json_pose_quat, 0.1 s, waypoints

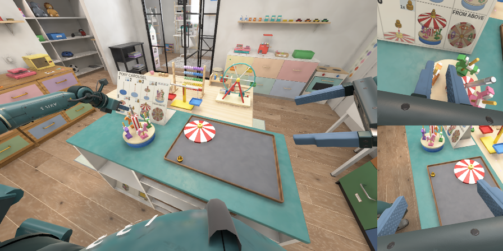R 364 -178 399, 35 73 -58, 94 -29 20, 110. L 601 456 192, 69 -17 -71, -24 -97 -1, 20. Base. Camera 112 16 559, 74 14 -66, 19 -98 0
{"right": {"position": [0.364, -0.178, 0.399], "rotation": [0.193, -0.689, -0.563, -0.413], "gripper": 0.110}, "left": {"position": [0.601, 0.456, 0.192], "rotation": [0.044, 0.917, -0.115, 0.380], "gripper": 0.020}, "base": [0.000, 0.000, 0.000]}

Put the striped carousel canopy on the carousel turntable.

{"right": {"position": [0.364, -0.179, 0.398]}, "left": {"position": [0.622, 0.399, 0.242], "rotation": [0.049, 0.916, -0.116, 0.380]}}
